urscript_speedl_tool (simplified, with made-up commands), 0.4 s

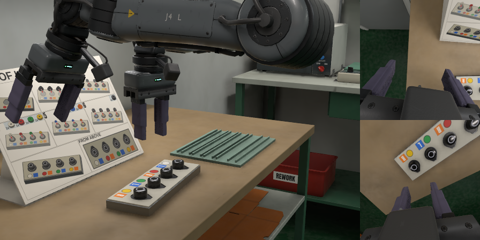R -59 265 963, -1 100 -1, 76 1 65, 41. L -250 202 852, -42 90 11, 58 18 80, 94. Base. Camera 430, 0 24 97, 100 0 0

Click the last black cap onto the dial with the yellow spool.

right: speedl(in_tool([-0.009, 0.011, -0.035, 0.00, 0.00, 0.00]), a=5)
right: rq_move(143)
left: speedl(in_tool([0.000, 0.000, 0.000, 0.00, 0.00, 0.00]), a=5)
left: rq_move(0)
set_base([0.000, 0.000, 0.000])
